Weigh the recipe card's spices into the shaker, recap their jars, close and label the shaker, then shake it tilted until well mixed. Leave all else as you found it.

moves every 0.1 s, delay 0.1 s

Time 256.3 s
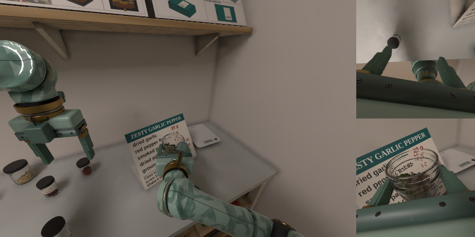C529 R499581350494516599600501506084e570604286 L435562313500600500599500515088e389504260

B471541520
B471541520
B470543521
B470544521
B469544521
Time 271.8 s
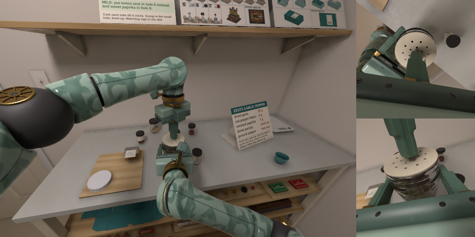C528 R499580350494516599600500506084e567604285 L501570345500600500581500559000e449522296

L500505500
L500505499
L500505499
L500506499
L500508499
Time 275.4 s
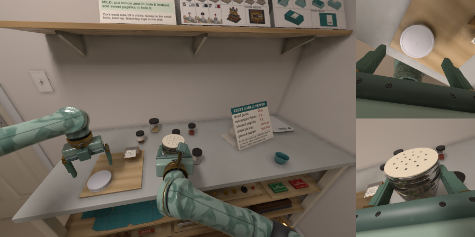C528 R499582350494517598600500506084e567604284 L423605340500600500588500547109e388545276

hold
hold
hold
L502508501
L503516502
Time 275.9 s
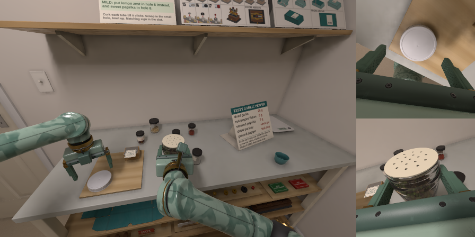C528 R499582350494517598600500506084e567604284 L423607340500600500588500547109e388546276

L503524502
L503527501
L502526500
L500519499
L500510499
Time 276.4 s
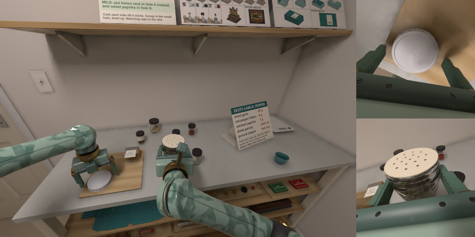C528 R499582350494517598600500506084e567604284 L424620341500600500588500547109e390553278

hold
hold
L500499499500501501460
L500499499500501500460
L500499500500500500460
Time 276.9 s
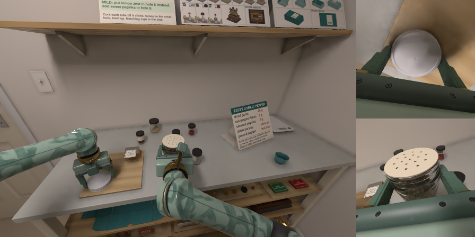C528 R499582350494517598600501506084e567604284 L425620341500600500589500546089e390553278

L500499500500499500490
L500499499500500500490
L500499499500500500490
hold
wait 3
L501486500500499500500
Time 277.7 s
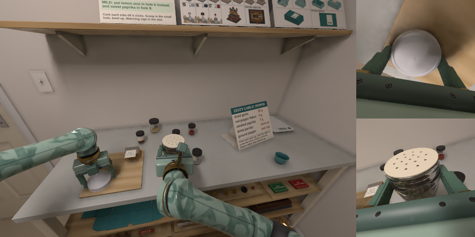C528 R499582350494517598600500506084e567604284 L424620341500600500588500547089e390553278

L501470500500498500500
L501456500500496500500
L502450500500495500500
L506447500500494500500
L511446500500493500500
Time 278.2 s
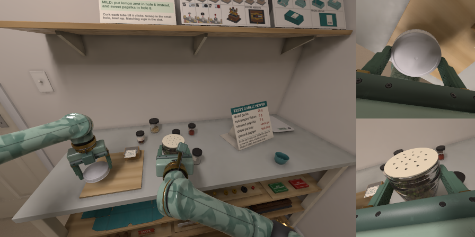C528 R499582350494517598600500506084e567604284 L425604341500600500586500551089e389545277

L519449501500493500500
L527453502500493500500
L536460503499492500500
L543467503500492499500
L548474504500493499500
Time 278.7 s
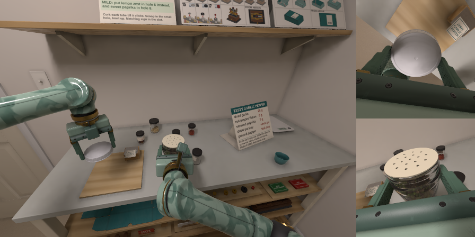C528 R499582350494517598600500506084e567604284 L436579341499600500578501562089e395530281

L551480504500494500500
L553485504500494500500
L554487503501494499500
L554488503501494499500
L554488503501494500500
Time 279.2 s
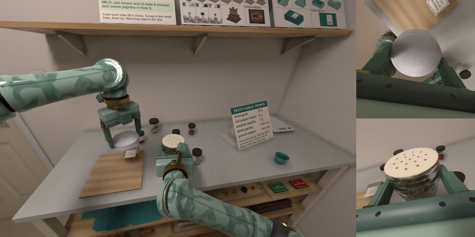C528 R499582350494517598600500506084e567604284 L465569343500600500569501572089e418519291

L554489503500494500500
L554491503500494499500
L553495504501494499500
L550500503501493500500
L537510502501494500500
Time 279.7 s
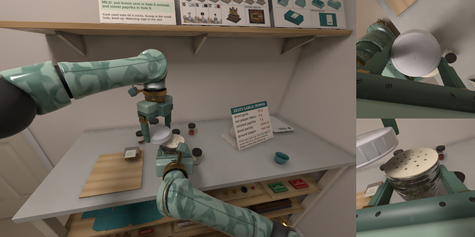C528 R499582350494517598600500506084e567604284 L494565345499600499560501580089e445517294

L521516501501496500500
L507512501
hold
hold
L500499499
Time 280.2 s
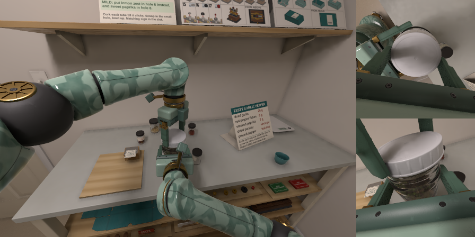C528 R499582350494517598600501506084e567604284 L502570345499600500556500583089e450519295

L500500499
L499503499
L499506500
L499508500
L500508499500501500500
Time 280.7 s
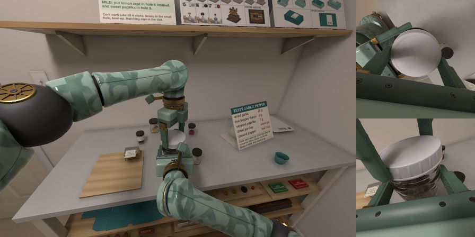C528 R499582350494517598600501506084e567604284 L501572346499600500556500583089e449521295

R500499500501497500500 L499505499500511500500
R499499500501493500500 L500501499500523500500
R500498500500492501500 L500500499500537499500
R499498499500492501500 L500500499499548500500
R499498499500492501500 L499500499499552500500
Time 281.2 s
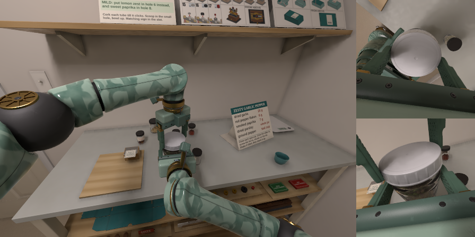C528 R499582350485517597599500515084e571603285 L501573345499600500584501554089e448523296

R499498499500491501500 L499500499499552499500
R499499499501491501500 L500501499499553499500
R499499499501492501500 L500501499499553500500
R499499499501492501500 L500501499499553500500
R499498499501492501500 L500500499499554499500
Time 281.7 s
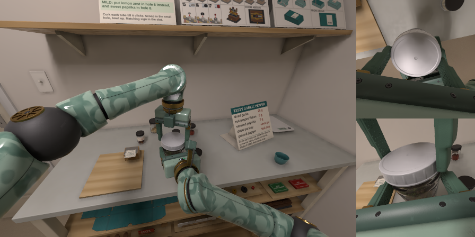C528 R499582350470517594595500531084e581601285 L501573346499600501588501452089e447532298

R499498500501492501500 L500501499499554499500
R498498500501491501500 L500501499499553500500
R499498500501491501500 L501501498498553500500
R499498500501492500500 L501501498498554500500
R499498500501492500500 L501501498498553500500e507516500
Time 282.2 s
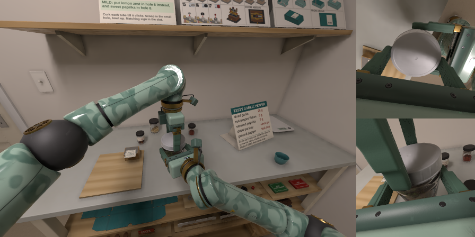C528 R498582350457517589590501544084e587599285 L501573346500600501519501402089e448537299

R499498500501493500500 L501502498499554500500
R500498501501496500500 L502502498499553500500e504507500
R500498501 L501501498499554501500e502500500
L501501497499554501500e501498500
R500498501500500499500 L501502497498554501500e503499500
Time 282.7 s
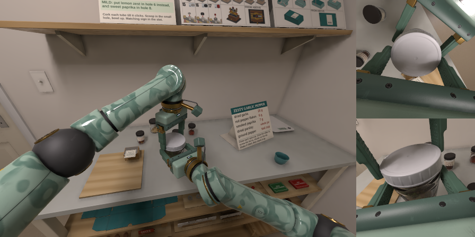C528 R498582349450516585586501551084e592597284 L501573346500600501429501430089e450542299

R500498502 L501501498498553500500e503500500
L501502498499554500500e502501501
L501502498499554501500e502499500
L501501497499553501500e501499500
L501501497499553501500e501500500
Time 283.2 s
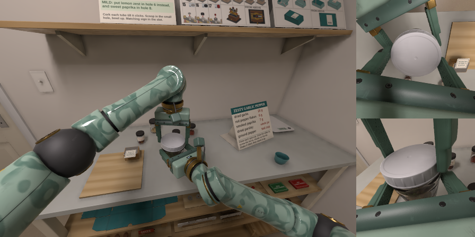C528 R498582349449517585586501551084e592597284 L501574346500600501402500520089e450542299

L501502497499554500500e501501501
L500502497499554500500e500501501
L500502497499552500500
L500501498499545500500
L500502498499537501500
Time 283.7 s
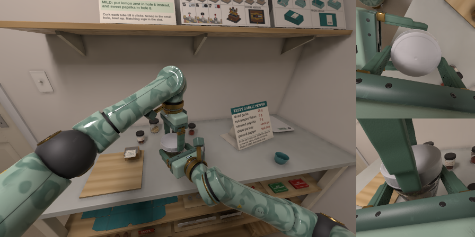C528 R498582349449517585586500551084e592596285 L501574346500600501460500592089e451543299

L500502498499529501500
L500502498499525500500
L500501498499521500500
L500501498499518500500
L500501497499514500500
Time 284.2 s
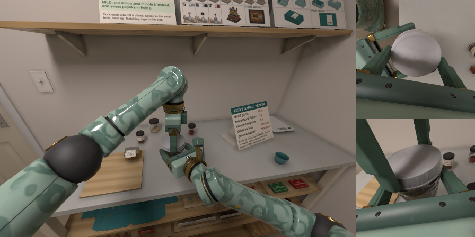C528 R498582349451517585587500550084e591597285 L502574346500600500504500600089e453546298

L500501497500509500500
L499501498500507500500
L499502498499507500500
L500502498499507500500
L500501498499507500500
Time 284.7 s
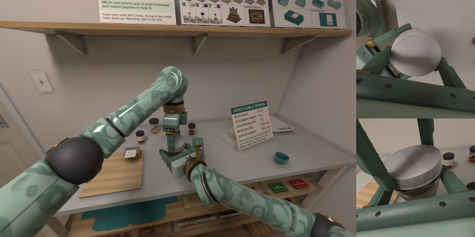C528 R498582349452517586587500549084e591597285 L502574346500600500516500599089e453547298

L500501498499507500500
R500499499501499500500 L500499499500499500500
hold
hold
hold
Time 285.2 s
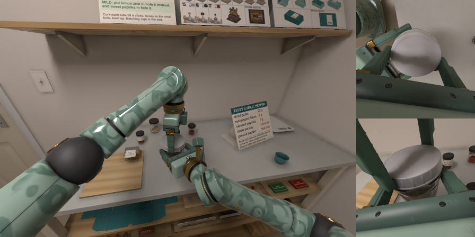C528 R498582349452517586587500549084e591597285 L502574346500600500516500599089e453547298

L500499499500501500500
L500499499500500500521
hold
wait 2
L500498499
L500492499
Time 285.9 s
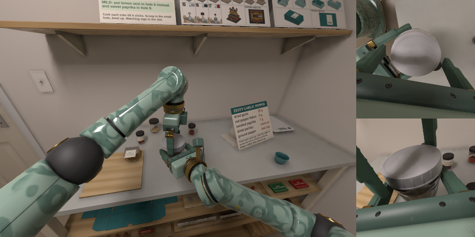C528 R498582349451517586587500549084e591597285 L502574346500600500516500599110e453547298

L500486500
L500484500
L500486499500495500500
L500492499500478500500
L500496499501462500500
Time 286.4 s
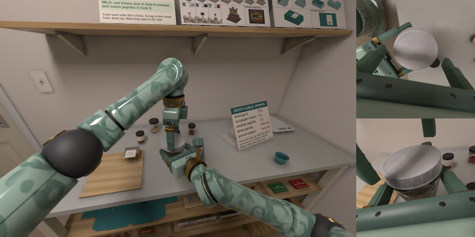C528 R498582349451517586587500549084e591597285 L502568346500600500510500600110e454540298

L500498499501455500500
L500499499500455500500
L500499500500455500500
L500499500500456500500
L500498499501455500500
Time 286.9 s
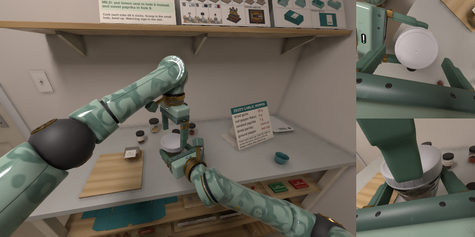C528 R498582349451517586587500549084e591597285 L502568346499600500434500575110e452535298

L500498499501454500500
L500499499500455500500
L500499499500455500500
L500499499501454500500
L500499499501455500500
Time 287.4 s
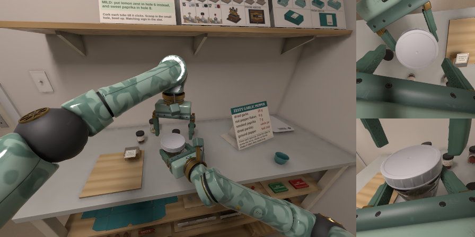C528 R498582349451517586587500549084e591597285 L502568346499600499400499509110e451530298

L500499499500455500500
L499496500501459499460
L495490501503474498460
L489486502506487497460
L483490503510490496470
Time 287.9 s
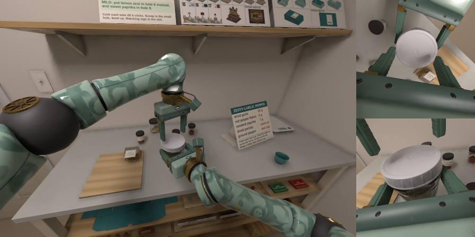C528 R498582349451517586587500549084e591597285 L500565346501600502420502440054e445524297

L479496504512488495500
L477500505513487495500e457499495
R500499499500501500500 L477501505513487495500e460499493
R500499499 L477502505513487495500
L477503504513488494500
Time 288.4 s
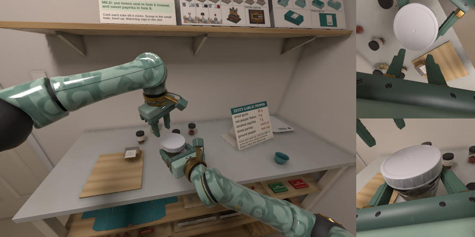C528 R498583350452517586587500549084e590597285 L489565349507596526437524426040e424524294

L477505505513488494500
L476507505513487495500
L476510504513486495500
L476513504513487495500
L476516504514487495500
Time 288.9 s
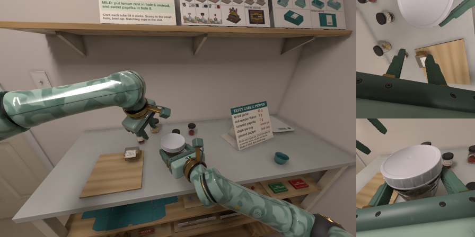C528 R498583350452517586587500549084e590597285 L478568352508588547457546422040e410528290

L475521504514487495500
L475526504513487495500
L474531504513486495500
L475535503513487495500
L475537503514487495500
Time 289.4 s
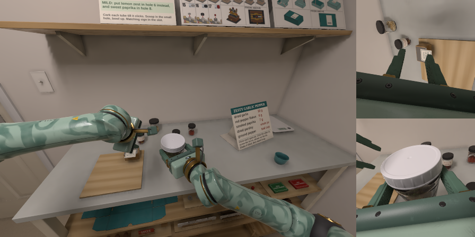C528 R498583350452517586587500549084e590597285 L463583355501572570484569429040e397542284

L474538503514487495500
L475537502513487495500
L478533501512489496500
L483525501510491497500e497521494
L490514500
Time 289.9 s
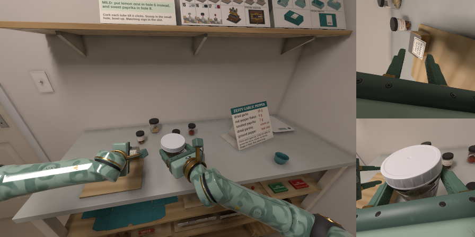C528 R498583350452517586587500549084e591597285 L451602357490555583505583445040e393558279

L497503500502498500500
hold
hold
L499505507
L498510514500499500500
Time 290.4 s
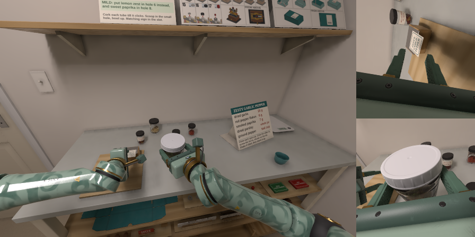C528 R498582349452517586587500549084e590597285 L450604357488552584508585448040e393558279

L498511516
L499509514500499500500
L498508512
L498506510
L499503506
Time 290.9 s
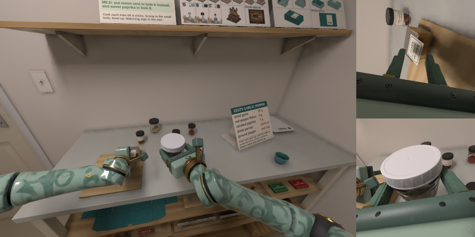C528 R498582349452517586587500549084e590597285 L449609365486553584509585448040e396561282

hold
hold
L500499499500500500460
hold
hold
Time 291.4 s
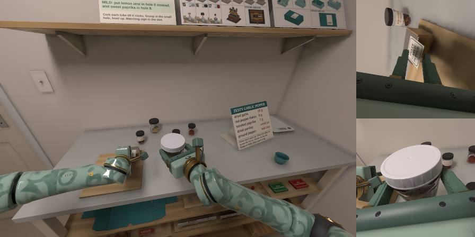C528 R498582349452517586587500549084e590597285 L449610367486553584508585448011e397561282

hold
hold
hold
L500500499501500496500
L500500499502500492500
L500499499502500488500
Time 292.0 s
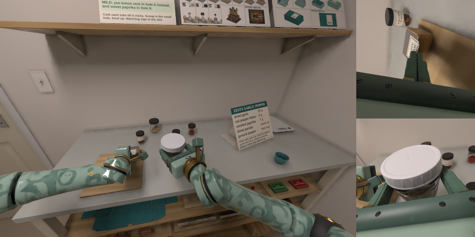C528 R498582349452517586587500549084e590597285 L448610367487552584510585449000e397561282

L500498499502501488500
L500497499502501491500
L500496499
L500494500499500502500
L500492500498500507500
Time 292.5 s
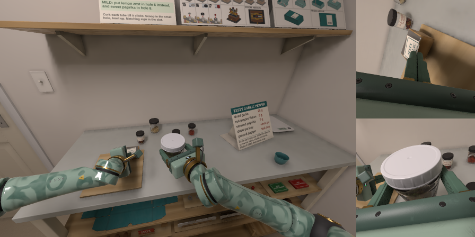C528 R498582349452517586587500549084e591597285 L448609366496551586524584451000e393562279

L500495500499500506500
L500497499
hold
hold
L500489500e499491502
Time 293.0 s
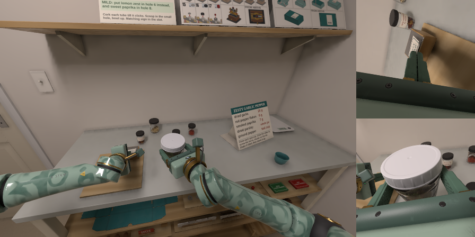C528 R498582349452517586587500549084e590597285 L448607366493552585518585450000e394561280

L500477500
L500463500
L500454500
L501449500
L501446500e498471501
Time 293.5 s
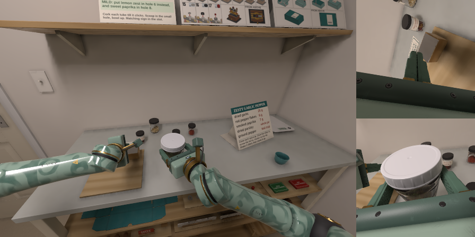C528 R498582349452517586587500549084e590597285 L448593366493552585518585450000e392553280

L500444500500499500500e500469501
L502445499e500471500
L509447496498502500500e505470502
L518451494495504501500
L532465489492506502500
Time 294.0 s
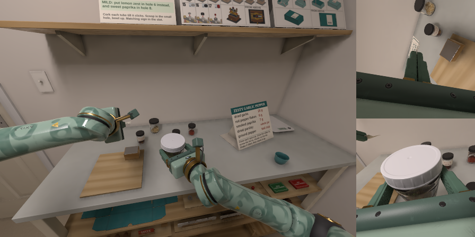C528 R498582350452517586587500549084e591597285 L451563366494554584517584448000e393535281

L545481484489508502500
L553492481488510503500
L554499480487511503500
L554502479487511503500
L554503479487511503500
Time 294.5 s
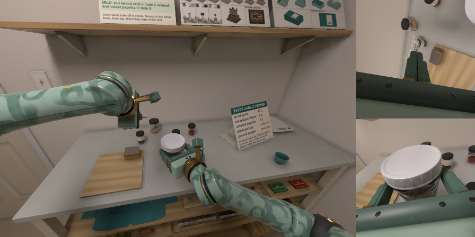C528 R498583350452517586587500549084e590597285 L475556356503570572502572430000e408525289

L555502478487511503500
L551503479487510503500
L539507484490508502500
L525511489494506501500
L511509495497503500500
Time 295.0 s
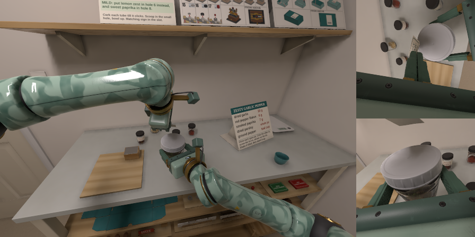C528 R498583350452517586587500549084e590597285 L499559346509583554485555418000e425522294

L504503498
hold
hold
L498507497
L497516495
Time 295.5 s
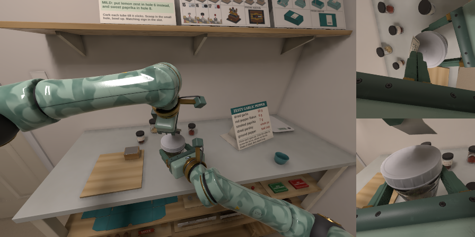C528 R498582350452517586587500549084e590597285 L501561345511584553484554417000e426523294

L497517495498500501500
L498515496495500501500
L499511498490500502500
L500508498486500502500
L500505498486500502500
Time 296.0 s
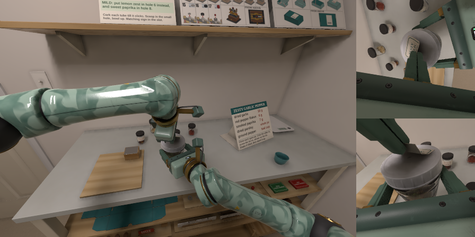C528 R498583350452517586587500549084e590597285 L500569344508589544483545412000e428525295

L500504498488500502500
L500502499493500502500
L500500499
R500499499500499500500
hold
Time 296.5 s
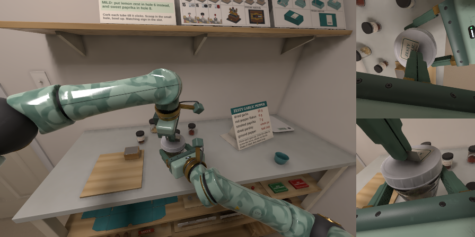C528 R498582350452517586587500549084e591597285 L500570343506595531482531407000e431525296

hold
hold
L500501499
L500503499
L500504499
L500505499
